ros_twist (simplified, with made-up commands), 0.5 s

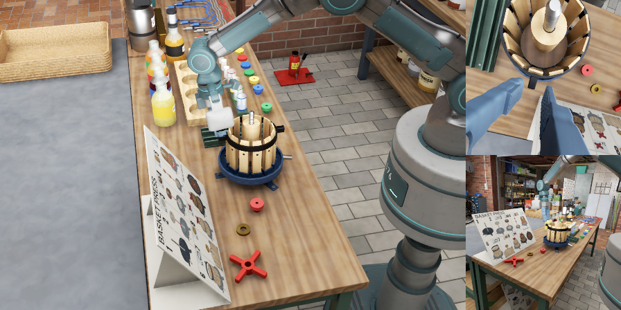R 642 -157 196, -14 0 -99, -12 99 2, 32. Camera 700 940 1034, -7 -76 -65, -100 9 -1

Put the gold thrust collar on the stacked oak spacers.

twist: {linear: {x: -0.036, y: 0.221, z: -0.089}, angular: {x: 0.17, y: -0.41, z: 0.37}}
gripper: {position: 0.050}
